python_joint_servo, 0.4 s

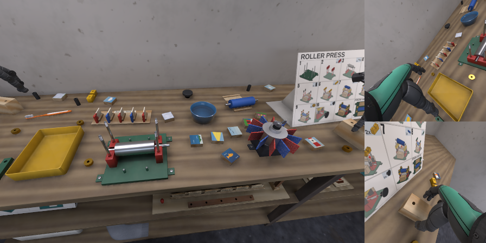R joints 88 78 -88 58 58 -67 69, 458 -743 70, 0 0 -100, 17 -98 0, 67, tips 15 6 125, 24 88 126, 6 87 126, -10 40 66, -21 40 59. L joints 83 82 -55 96 97 -76 -11, 500 405 240, -1 1 -100, -90 43 1, 96, tips 15 12 123, 23 -106 124, 6 -106 125, -10 -40 66, -21 -39 60. Torso joints 253. Base. Head -7 36. Camera 137 -11 453, 73 -10 -67, -12 -99 1
right.servo_j([1.534, 1.367, -1.533, 1.012, 1.005, -1.170, 1.197])
right.gripper.move(0.067)
right.move_thumb(0.015, 0.006, 0.125)
right.move_index(0.024, 0.088, 0.126)
right.move_middle(0.006, 0.087, 0.126)
right.move_ring(-0.010, 0.040, 0.066)
right.move_little(-0.021, 0.040, 0.059)
left.servo_j([1.455, 1.427, -0.960, 1.677, 1.701, -1.329, -0.195])
left.gripper.move(0.096)
left.move_thumb(0.015, 0.012, 0.123)
left.move_index(0.023, -0.106, 0.124)
left.move_middle(0.006, -0.106, 0.125)
left.move_ring(-0.010, -0.040, 0.066)
left.move_little(-0.021, -0.039, 0.060)
torso.move(0.253)
base.move(0.000, 0.000, 0.000)
head.move(-0.121, 0.621)

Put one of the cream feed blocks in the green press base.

right.servo_j([1.515, 1.364, -1.536, 1.008, 1.008, -1.151, 1.208])
right.gripper.move(0.064)
right.move_thumb(0.015, 0.008, 0.125)
right.move_index(0.024, 0.087, 0.126)
right.move_middle(0.006, 0.084, 0.126)
right.move_little(-0.021, 0.039, 0.058)
left.move_middle(0.005, -0.106, 0.125)
head.move(-0.123, 0.621)
